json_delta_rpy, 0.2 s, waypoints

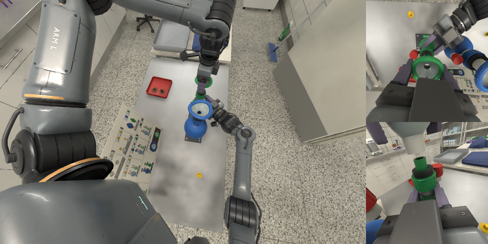R 516 273 923, 6 99 -14, 100 -6 0, 38. L 515 275 1039, 0 0 -100, -86 -51 0, 70. Base. Head 49 67. Camera 198 44 1508, 25 29 -92, 76 -65 0

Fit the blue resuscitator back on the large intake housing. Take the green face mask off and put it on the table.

{"right": {"position": {"x": -0.2, "y": 0.7, "z": 0.0}, "rotation": {"roll": 0.1, "pitch": 0.0, "yaw": -0.1}, "grip": 0.00}, "left": {"position": {"x": -7.1, "y": 11.8, "z": 22.6}, "rotation": {"roll": 0.2, "pitch": 0.1, "yaw": -0.8}, "grip": 0.64}, "base": {"forward": 0.0, "left": -0.1, "turn_left": 0.0}, "head": {"pan": -0.1, "tilt": 0.0}}
